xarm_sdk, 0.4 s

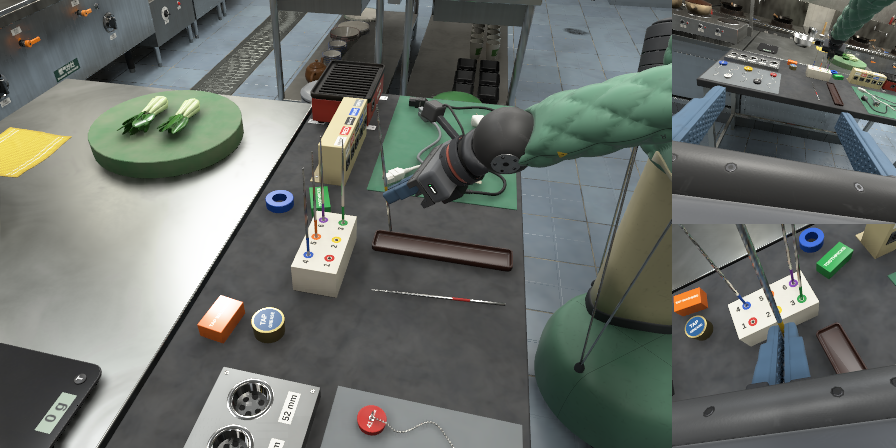R 485 -713 183, -19 -72 -67, -97 25 0, 4. L 749 105 323, 2 -99 -11, -100 -2 -1, 110. Camera 1167 -630 677, -75 -20 -63, -25 97 -1
right.set_servo_cartesian([485.3, -713.1, 183.0, 179.8, -48.2, -104.3])
right.set_gripper_position(29)
left.set_servo_cartesian([749.3, 104.6, 322.6, -172.5, -83.5, -96.4])
left.set_gripper_position(850)

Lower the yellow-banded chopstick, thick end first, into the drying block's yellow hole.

right.set_servo_cartesian([483.5, -766.7, 178.2, 179.7, -54.4, -104.3])
right.set_gripper_position(0)
left.set_servo_cartesian([749.3, 104.0, 322.6, -172.2, -83.4, -96.7])
